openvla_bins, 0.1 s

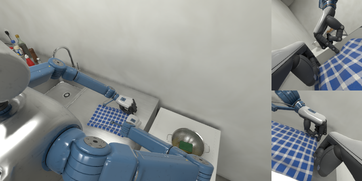R -63 287 1204, -21 57 79, 45 -66 60, 0, tips 30 62 114, 24 72 178, 9 62 106, -14 57 94, -31 55 85. L -30 210 1285, 42 78 47, -79 6 61, 0, tips 30 -63 114, 25 -67 176, 9 -62 105, -15 -58 94, -31 -55 85. Camera 1149, 3 -69 -72

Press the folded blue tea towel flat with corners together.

128 128 128 128 128 128 0 128 128 128 128 127 128 128 128 128 128 128 128 128 128 128 128 128 128 128 128 128 1 128 128 128 129 130 128 128 128 128 128 128 128 128 128 128
